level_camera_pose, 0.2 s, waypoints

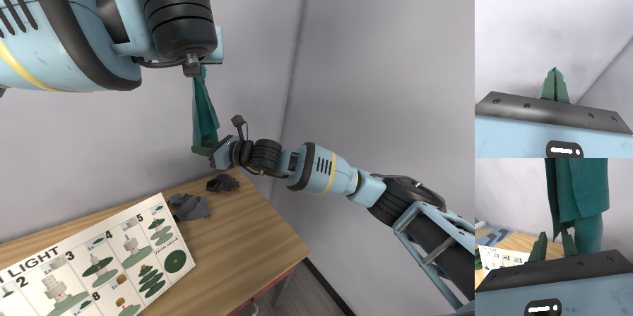R -115 243 416, -88 12 45, 45 -1 89, 28. L -100 19 426, -18 23 95, 98 0 19, 3. Base. Head -6 34. Camera 1452, 0 57 82, 100 0 0
R471561354412512545545499589028 L475505357482523595598500519003 B500500500 E500500

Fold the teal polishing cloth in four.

R470561355412512546546500589028 L475505357482523595598500519000
